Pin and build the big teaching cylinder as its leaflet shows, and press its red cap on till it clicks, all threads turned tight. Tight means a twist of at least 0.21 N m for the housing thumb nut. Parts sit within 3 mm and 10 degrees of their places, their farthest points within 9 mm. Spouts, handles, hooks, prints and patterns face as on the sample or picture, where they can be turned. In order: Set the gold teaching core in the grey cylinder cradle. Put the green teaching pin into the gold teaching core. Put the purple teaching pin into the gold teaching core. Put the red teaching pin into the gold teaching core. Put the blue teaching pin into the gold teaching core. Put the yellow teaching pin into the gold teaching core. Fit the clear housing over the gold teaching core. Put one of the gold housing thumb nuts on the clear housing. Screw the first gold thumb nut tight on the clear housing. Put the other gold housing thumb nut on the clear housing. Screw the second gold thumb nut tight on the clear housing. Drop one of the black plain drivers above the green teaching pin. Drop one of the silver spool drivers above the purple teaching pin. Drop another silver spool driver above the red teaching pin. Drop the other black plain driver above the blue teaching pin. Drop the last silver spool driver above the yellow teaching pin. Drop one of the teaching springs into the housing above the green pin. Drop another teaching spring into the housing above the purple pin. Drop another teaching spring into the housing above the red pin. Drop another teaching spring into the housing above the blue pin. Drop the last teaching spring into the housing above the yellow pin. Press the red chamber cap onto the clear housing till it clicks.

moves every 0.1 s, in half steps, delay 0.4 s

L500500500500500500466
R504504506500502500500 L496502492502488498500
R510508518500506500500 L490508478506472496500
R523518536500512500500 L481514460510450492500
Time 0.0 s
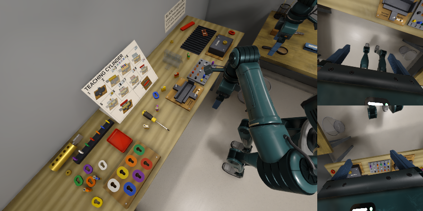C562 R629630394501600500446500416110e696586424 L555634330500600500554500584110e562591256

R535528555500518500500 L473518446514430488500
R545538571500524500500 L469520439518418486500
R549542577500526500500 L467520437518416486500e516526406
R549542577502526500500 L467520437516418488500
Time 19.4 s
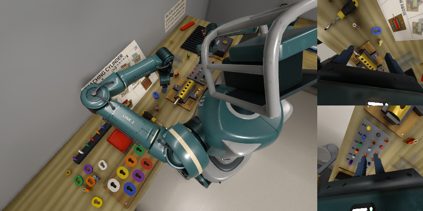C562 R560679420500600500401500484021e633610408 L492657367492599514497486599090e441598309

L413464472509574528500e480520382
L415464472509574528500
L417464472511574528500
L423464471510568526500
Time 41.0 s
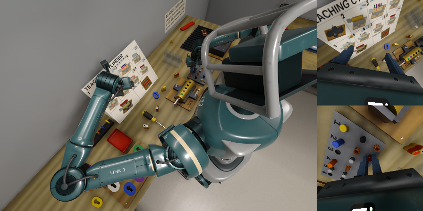C562 R548700421501600500401501483012e616615414 L446638351491585552598500518090e431609253

R464462417
R458486401500498500500
R454500395e434482507
R454502395
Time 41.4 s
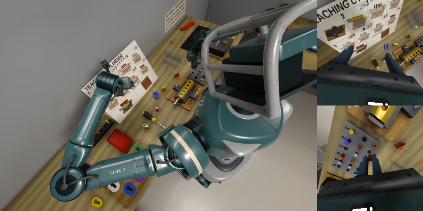C562 R547685417500600500401500483012e618609413 L446638351491585552598500518090e431609253

R458502401
R462506411
R475516440
R487524472
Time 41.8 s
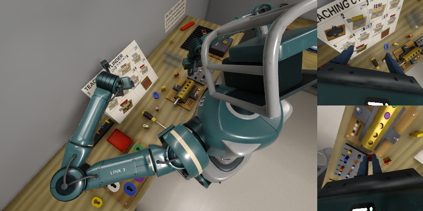C562 R537681397500600501402501483012e609605414 L446638351491585552598500518090e431609253

R496520492
R498508498
hold
hold
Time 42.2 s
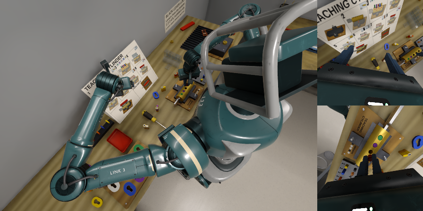C562 R531684381500600501402501483012e594604414 L446638351491585552598500518090e431609253

hold
R500504500
R500506500
R500510500
R500510500
R500510500
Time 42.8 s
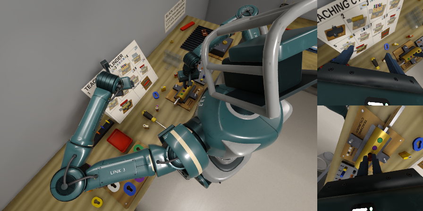C562 R530685381500600501402500483012e592605415 L446638351491585552598500518090e431609253

R500510502
R500510502
R500510500
R500508500
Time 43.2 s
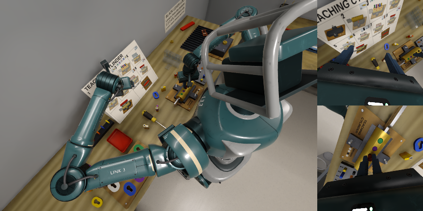C562 R530687381500600500402500483012e592606415 L446638351491585552598500518090e431609253

R500508500500500500510
R500504500500500500509
hold
hold
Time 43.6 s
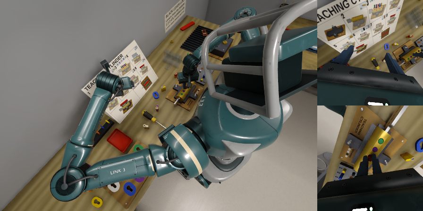C562 R530689381500600501402500483012e591607415 L446638351491585552598500518090e431609253

hold
hold
R504488504
R514478512
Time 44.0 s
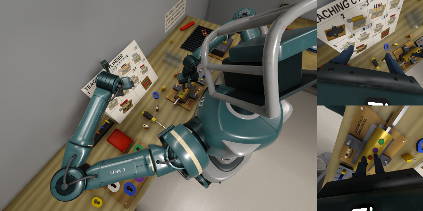C562 R530690381500600501402500483021e591608415 L446638351491585552598500518090e431609253

R539480533
R563490553e594494500
R579498565e612500494
R581500568e614508486
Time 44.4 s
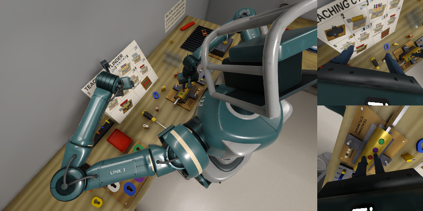C562 R531689381500600500402500483021e592607415 L446638351491585552598500518090e431609253

R583502570e614512478
R581502568e603516470
R579512567e591518468
R569522559
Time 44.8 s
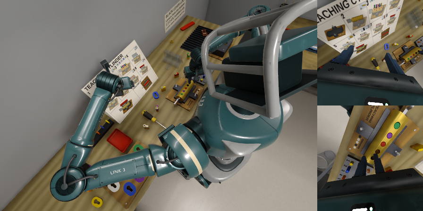C562 R542687391500600500402500483021e609606414 L446638351491585552598500518090e431609253

R543530537
R518534516
R504522504
hold
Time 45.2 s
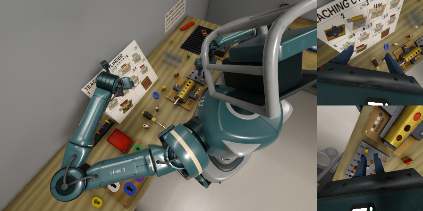C562 R559688405500600500402500483021e631610408 L446638351491585552598500518090e431609253

hold
hold
R498506498498500500500
R498512498
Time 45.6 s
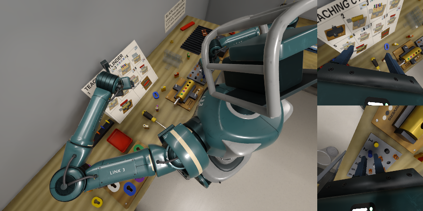C562 R565694409500600500402500482021e636613406 L446638351491585552598500518090e431609253

R500518498
R500518500
R500514500e502514500
R500510500e502516500 Le502496500
hold
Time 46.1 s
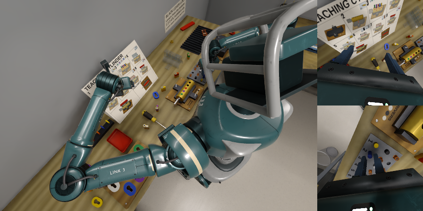C562 R565695409500600499402500483021e635613407 L446638351491585552598500518090e431609253

hold
hold
R500500500500500500479
hold
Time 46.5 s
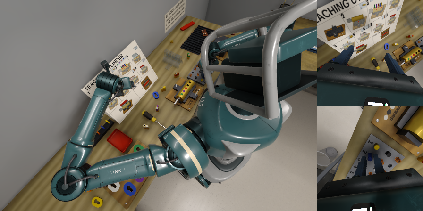C562 R565698409500600499402500483021e635616407 L446638351491585552598500518090e431609253

hold
hold
hold
hold
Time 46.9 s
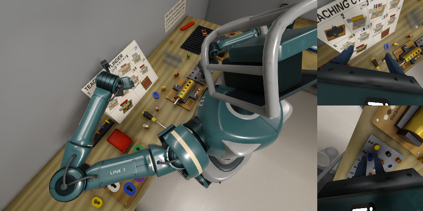C562 R565698409500600499402500483018e635616407 L446638351491585552598500518090e431608253

R500488500
R500472500
R500446500
R498428498
R482420484
R461426469
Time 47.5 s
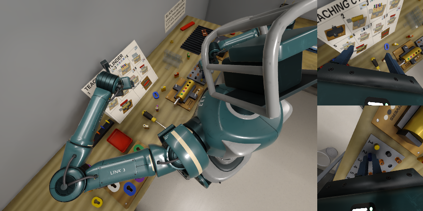C562 R565697409500600499402500483012e635616407 L446638351491585552598500518090e431608252

R437452453
R423482441e413468534
R415498436500500500500e391470532
R415502436e390476526
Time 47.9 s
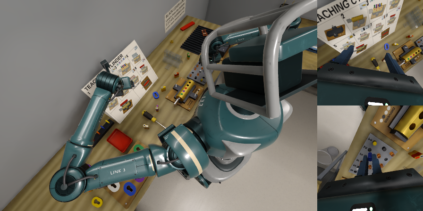C562 R564684408500600499401500483012e637612405 L447638351491585552598500518090e431608252

R421504439e398488518
R431508447e408492510
R455518465
R478522484
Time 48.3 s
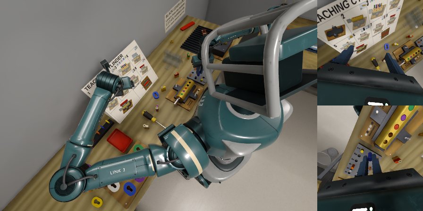C562 R549677397501600500402501483012e620606412 L446638351491585552598500518090e431608252

R494518496
hold
hold
hold
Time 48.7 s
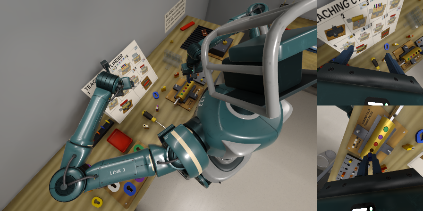C562 R535679387501600500402501483012e601604415 L446638351491585552598500518090e431608252

hold
R500504502
R500510502
R502512500
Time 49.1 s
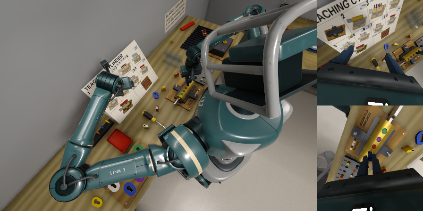C562 R534682386500600500401500483012e600605415 L446638351491585552598500518090e431608252

R502510500
R500510500
R498512500
R500512500
R500512500
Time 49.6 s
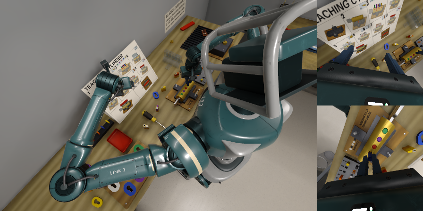C562 R534683386500600500402500483012e599606415 L446638351491585552598500518090e431608252

R500510500
R500510500
R500510500
R500510500
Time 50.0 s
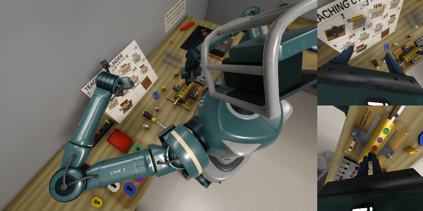C562 R534685386500600500402500483012e599607415 L446638351491585552598500518090e431608252

R500510500
R500510500
R500510500
R500508500500500500510
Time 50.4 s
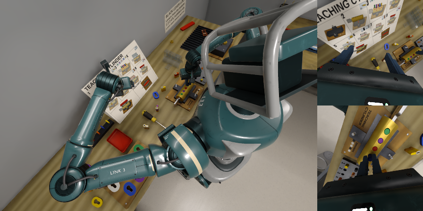C562 R534688386500600500402500483012e599608415 L446638351491585552598500518090e431608252

R500504500500500500509
hold
hold
hold
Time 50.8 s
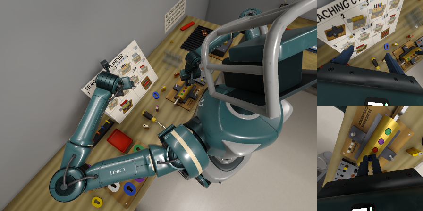C562 R534690386500600500402500483012e598609416 L446638351491585552598500518090e431608252

hold
R504486504
R514474510
R540476525
R569490543
R587498554e610500482
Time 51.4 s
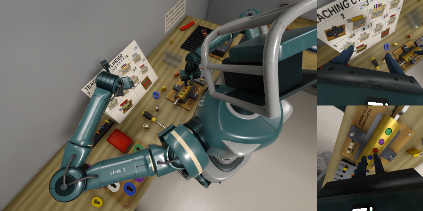C562 R534690386500600500402500483021e598610416 L446638351491585552598500518090e431608252

R591504556
R577522549
R561542539
R536550525
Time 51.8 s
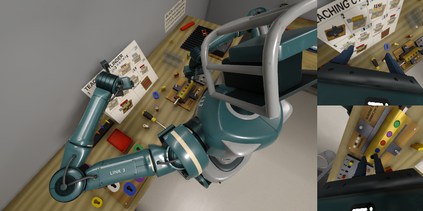C562 R542686391500600500402500483021e609609415 L446638351491585552598500518090e431608252

R514540510
R504522502
hold
R500500500500502500500
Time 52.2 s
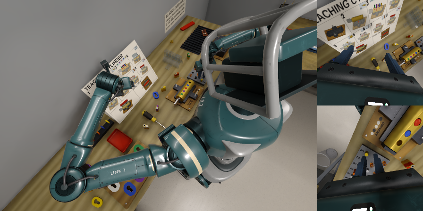C562 R559691401500600499402500483021e629612409 L446638351491585552598500518090e431608252

hold
hold
R498508500
R498516500
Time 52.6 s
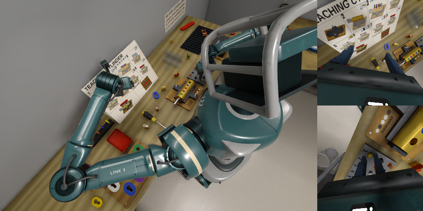C562 R561696402500600500402500482021e630614409 L446638351491585552598500518090e431608252

R498520500
R500520500
R500516500
R500510500
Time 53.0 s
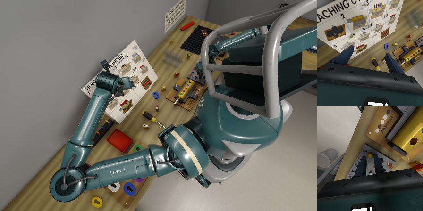C562 R560697402500600500401500483021e630615409 L446638351491585552598500518090e431608253

hold
hold
R500500500500500500479
hold
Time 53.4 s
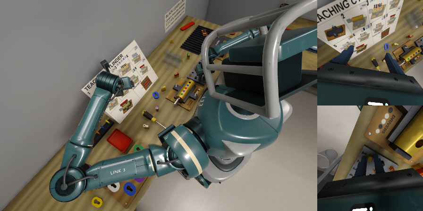C562 R560701402500600499401500483021e629616410 L446638351491585552598500518090e431608253

hold
hold
hold
hold
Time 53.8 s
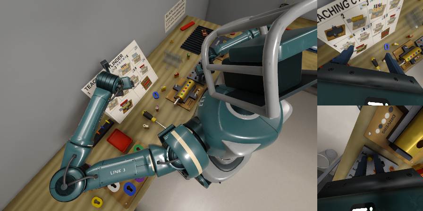C562 R560701402500600500401500483016e629616410 L446638351491585552598500518090e431608253

R500488500
R500474500
R500452500e512478494
R498432498e512470492
R484420490
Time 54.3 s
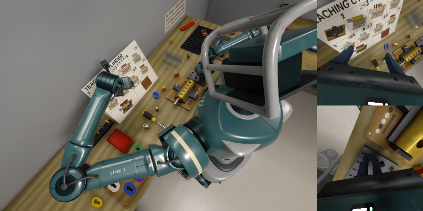C562 R560701402500600500401500483012e629616410 L446638351491585552598500518090e431608253

R466426481
R439450469
R419478462502500500500
R415500460
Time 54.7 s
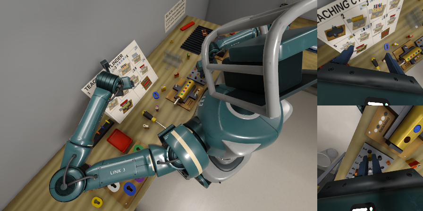C562 R560690402500600500401500483012e631612409 L446638351491585552598500518090e431608253

R425508463500498502500e408488516
R454518477
R480524490
R496518498
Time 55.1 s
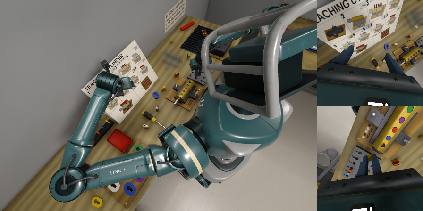C562 R549681397501600500401501483012e619607412 L446638351491585552598500518090e431608252

hold
hold
R500500500
R498504500
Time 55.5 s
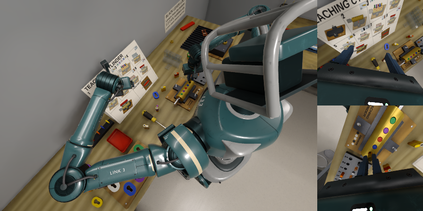C562 R538685392500600500402500482012e605606415 L446638351491585552598500518090e431608252

R498508500
R500510500
R500512500
R500512500
R500512500
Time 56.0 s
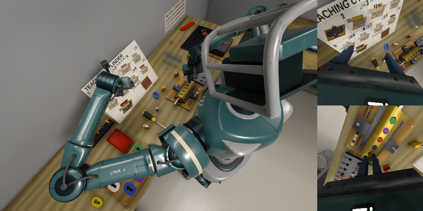C562 R538685392500600500402500482012e605607415 L446638351491585552598500518090e431608252

R500512500
R498516502
R498512500
R500510500500500500510
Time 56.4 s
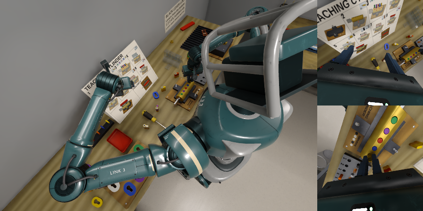C562 R538687392500600500402500482012e604608415 L446638351491585552598500518090e431608252

R500506500500500500509
hold
hold
hold
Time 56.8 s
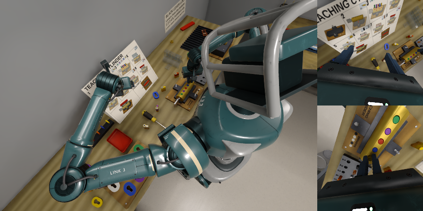C562 R538690392500600500402500482012e604609415 L446638351491585552598500518090e431608252

hold
R502486500
R502466502500502500500
R500436504500506500500
R496418512500514500529
R487424534500538500500e508460490
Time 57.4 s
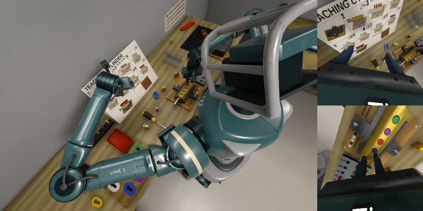C562 R537690391500600501402500482021e604609415 L446638351491585552598500518090e431608252

R477446556500564500500
R473472569498578500500
R471490573498582500500
R471498573500582500500
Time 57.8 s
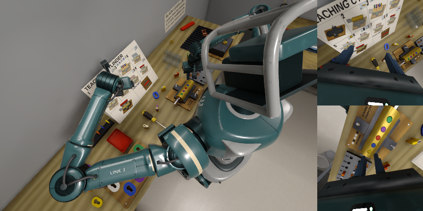C562 R537679393500600501401500487027e606604414 L446638351491585552598500518090e431608252

R471500571500580500500
R473500571500580502500e474496500
R473500573500582502500
R471500573500580500500
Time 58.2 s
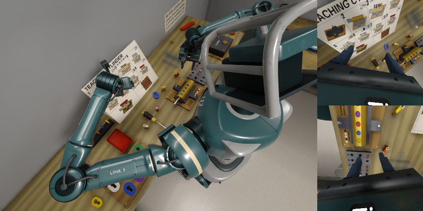C562 R532671406500600500408500538050e605601414 L446638351491585552598500518090e431608252

R471502573500580500500
R471500571500580500500
R473500571500580500500
R471500571500580502500
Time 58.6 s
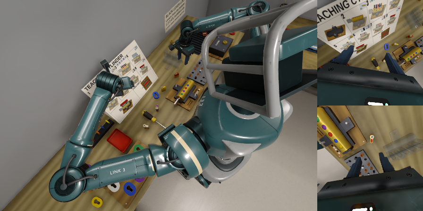C562 R527671421500600500444500583050e600601414 L446638351491585552598500518090e431608252

R473502571500578502500
R473514569500576500500
R477528562500570500500
R485536540502544500500
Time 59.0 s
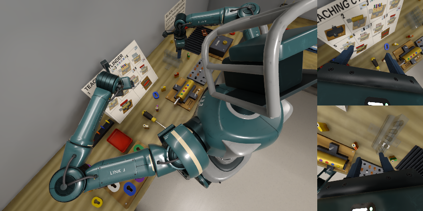C562 R521671436500600499500501600050e591603414 L446638351491585552598500518090e431608252

R492534518502518500500
R498522504
hold
R500500500500500500500
